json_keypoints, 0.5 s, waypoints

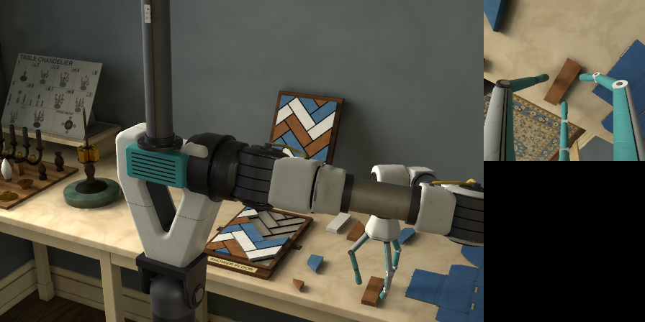R 386 -369 28, 0 1 -100, 8 -100 -1, 74, tips 0 -44 200, 37 21 200, -37 22 199. Base. Camera -945 -665 916, 82 42 -38, 46 -89 0
{"arm": {"points": [386.7, -369.8, 148.2, 382.4, -322.3, 28.4, 390.2, -416.1, 27.9], "thumb": [0.0, -43.8, 199.7], "index": [37.5, 21.4, 199.8], "middle": [-37.4, 21.9, 199.3]}, "base": [0.0, 0.0, 0.000]}

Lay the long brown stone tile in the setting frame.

{"arm": {"points": [385.4, -367.9, 135.5, 382.0, -331.6, 15.8, 387.9, -402.8, 15.3], "thumb": [0.0, -31.4, 199.7], "index": [26.5, 15.1, 199.8], "middle": [-27.4, 15.6, 199.4]}, "base": [-0.1, -0.2, 0.000]}
